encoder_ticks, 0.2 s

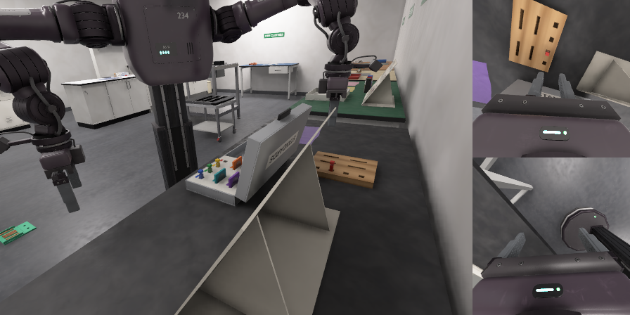R joints 100 83 -121 119 -71 -9 34, 348 -364 93, 0 0 -100, -100 0 0, 110. L joints 118 47 -132 92 -69 18 -6, 519 310 190, -1 0 -100, 67 -75 0, 31. Torso joints 793. Base. Camera 959 -244 388, -80 43 -42, 49 87 -5
3190,2992,667,3405,1245,1943,2438,110,3392,2577,547,3095,1266,2255,1976,31,793,0,0,2048

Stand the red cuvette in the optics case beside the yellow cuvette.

3189,2992,666,3405,1247,1942,2437,110,3273,2602,605,3049,1286,2188,1847,31,794,0,0,2048
